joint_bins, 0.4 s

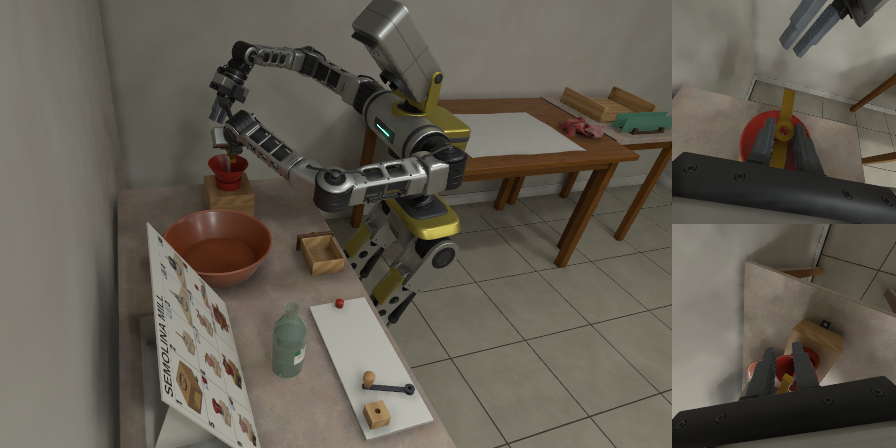R joints 102 71 -87 101 -85 72 -87, 508 -315 244, 46 25 -85, -75 -40 -52, 22. L joints 83 3 -73 66 -77 58 -34, 502 -178 222, 0 -78 -63, -100 0 0, 23. Torso joints 354. Base. Camera 751 1068 856, -37 -73 -57, -92 37 12

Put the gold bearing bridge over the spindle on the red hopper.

128 128 128 128 128 128 128 51 127 127 128 126 130 129 123 0 128 128 128 128
